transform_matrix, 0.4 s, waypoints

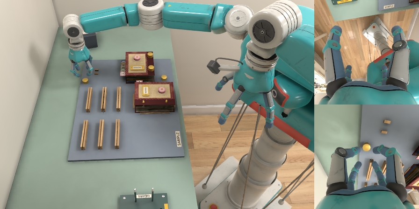R 435 -704 78, -1 0 -100, -26 96 1, 42, tips 0 -28 123, 28 0 123, 0 27 123, -28 0 123. L 352 -36 397, 0 0 -100, 0 -100 0, 126, tips 0 73 123, 73 0 123, 0 -73 123, -73 0 123. Base. Camera 797 151 883, -45 -48 -75, -76 65 3
right matrix: -0.964 -0.265 -0.007 0.435 -0.265 0.964 0.004 -0.704 0.006 0.006 -1.000 0.078; gripper: 0.042; thumb: 0.000 -0.028 0.123; index: 0.028 0.000 0.123; middle: 0.000 0.027 0.123; ring: -0.028 0.000 0.123
left matrix: 1.000 0.000 -0.002 0.352 0.000 -1.000 -0.001 -0.036 -0.002 0.001 -1.000 0.397; gripper: 0.126; thumb: 0.000 0.073 0.123; index: 0.073 0.000 0.123; middle: 0.000 -0.073 0.123; ring: -0.073 0.000 0.123
base: 0.000 0.000 0.000

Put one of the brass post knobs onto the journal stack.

right matrix: -0.964 -0.266 -0.001 0.433 -0.266 0.964 0.004 -0.706 0.000 0.004 -1.000 0.026
left matrix: 1.000 0.000 -0.002 0.352 0.000 -1.000 -0.001 -0.036 -0.002 0.001 -1.000 0.396
